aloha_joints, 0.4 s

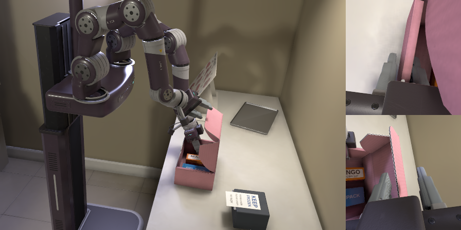R joints 10 6 50 110 -58 -53 -53, 468 -107 1087, 66 58 -49, 60 -2 80, 44. L joints -27 50 44 77 35 -20 -10, 474 24 828, 45 -1 -89, -3 -100 0, 24. Torso joints 813. Base. Camera 477 -1278 1667, -9 88 -46, 99 15 8
[-0.475, 0.876, 0.775, 1.345, 0.611, -0.347, -0.180, 0.26, 0.174, 0.113, 0.872, 1.926, -1.017, -0.929, -0.924, 0.47, 0.813, 0.000, 0.000, 0.000]

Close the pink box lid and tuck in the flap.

[-0.480, 0.924, 0.767, 1.311, 0.624, -0.351, -0.179, 0.28, 0.021, 0.300, 0.471, 1.862, -1.457, -0.637, -0.137, 0.77, 0.812, 0.000, 0.000, 0.000]
